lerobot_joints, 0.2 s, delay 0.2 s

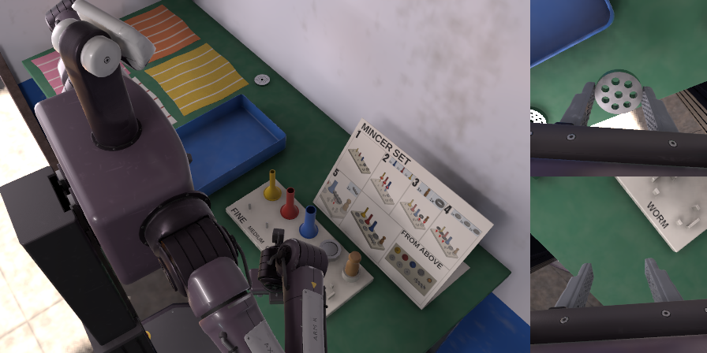R joints 0 69 -32 144 -75 -37 81, 238 -187 163, 11 18 -98, 86 -51 0, 60. L joints 52 82 -118 137 -36 -46 98, 145 252 77, 0 -1 -100, -41 -91 0, 53. Torso joints 874. Base. Camera -35 -603 1267, 31 51 -80, 85 -53 -1
{"right_j1.pos": 0.4, "right_j2.pos": 69.2, "right_j3.pos": -32.3, "right_j4.pos": 143.9, "right_j5.pos": -74.8, "right_j6.pos": -36.7, "right_j7.pos": 81.3, "right_grip.pos": 55, "left_j1.pos": 51.6, "left_j2.pos": 81.7, "left_j3.pos": -117.7, "left_j4.pos": 137.2, "left_j5.pos": -36.0, "left_j6.pos": -46.5, "left_j7.pos": 97.7, "left_grip.pos": 48, "t1.pos": 873.8, "forward.pos": 0.0, "left.pos": 0.0, "turn_left.pos": 0.0}

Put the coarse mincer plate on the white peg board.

{"right_j1.pos": 0.2, "right_j2.pos": 69.3, "right_j3.pos": -32.4, "right_j4.pos": 143.9, "right_j5.pos": -74.5, "right_j6.pos": -36.9, "right_j7.pos": 81.1, "right_grip.pos": 55, "left_j1.pos": 57.9, "left_j2.pos": 59.7, "left_j3.pos": -109.6, "left_j4.pos": 134.6, "left_j5.pos": -63.5, "left_j6.pos": -44.1, "left_j7.pos": 138.6, "left_grip.pos": 43, "t1.pos": 874.6, "forward.pos": 0.0, "left.pos": 0.0, "turn_left.pos": 0.0}
